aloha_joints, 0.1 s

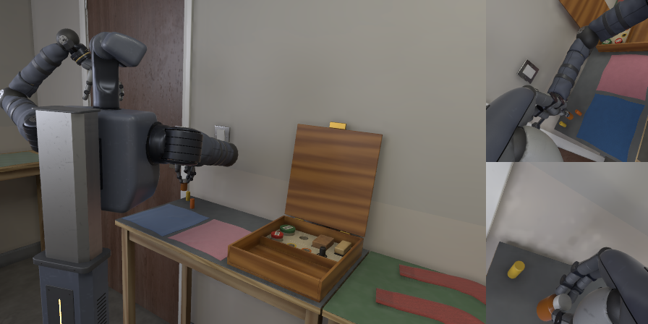R joints 76 10 -82 87 41 -109 109, 577 -28 126, 0 0 -100, 75 -67 0, 14, tips 15 32 124, 24 61 125, 6 60 125, -10 42 56, -22 42 51. L joints 111 60 -46 119 -52 95 -162, 300 181 483, -1 -4 -100, -47 88 -3, 96, tips 15 12 123, 21 -106 124, 4 -106 125, -13 -107 122, -28 -104 102. Torso joints 698. Base. Camera -856 -607 564, 95 21 -22, 23 -97 6
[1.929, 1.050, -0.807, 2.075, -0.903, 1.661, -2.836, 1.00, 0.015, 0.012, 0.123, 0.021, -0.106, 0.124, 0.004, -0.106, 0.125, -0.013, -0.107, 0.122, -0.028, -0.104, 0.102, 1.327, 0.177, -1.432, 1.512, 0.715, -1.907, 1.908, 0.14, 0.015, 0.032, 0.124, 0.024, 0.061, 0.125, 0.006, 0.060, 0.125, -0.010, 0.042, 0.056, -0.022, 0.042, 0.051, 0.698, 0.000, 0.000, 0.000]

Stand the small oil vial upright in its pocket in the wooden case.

[1.933, 1.046, -0.807, 2.072, -0.903, 1.664, -2.833, 1.00, 0.015, 0.012, 0.123, 0.021, -0.106, 0.124, 0.004, -0.106, 0.125, -0.013, -0.107, 0.122, -0.028, -0.104, 0.102, 1.408, 0.302, -1.516, 1.657, 0.832, -1.883, 1.979, 0.00, 0.016, 0.043, 0.121, 0.023, 0.055, 0.124, 0.006, 0.055, 0.123, -0.011, 0.042, 0.057, -0.021, 0.042, 0.051, 0.697, 0.000, 0.000, 0.000]
